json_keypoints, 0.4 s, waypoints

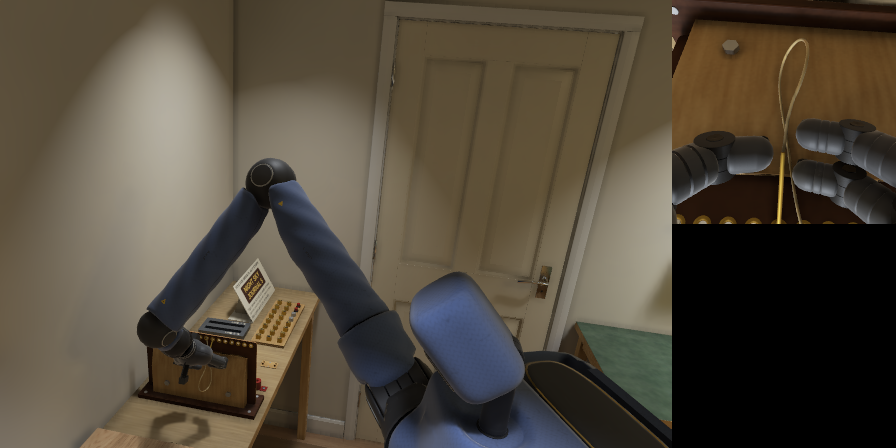R 442 -806 175, -29 -63 -72, 91 -42 0, 13, tips 0 -19 159, 15 17 160, -15 17 160. Base. Camera 442 475 1073, -26 -91 -33, -97 25 7
{"arm": {"points": [476.4, -730.8, 261.2, 426.8, -799.4, 174.6, 457.2, -813.4, 174.7], "thumb": [0.0, -18.8, 158.9], "index": [15.2, 17.1, 160.3], "middle": [-15.2, 17.1, 160.1]}, "base": [0.0, 0.0, 0.000]}

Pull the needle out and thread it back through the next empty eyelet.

{"arm": {"points": [476.7, -730.7, 261.3, 431.0, -801.1, 174.6, 453.5, -811.5, 174.7], "thumb": [0.0, -13.8, 158.9], "index": [15.2, 12.1, 160.3], "middle": [-15.2, 12.1, 160.1]}}
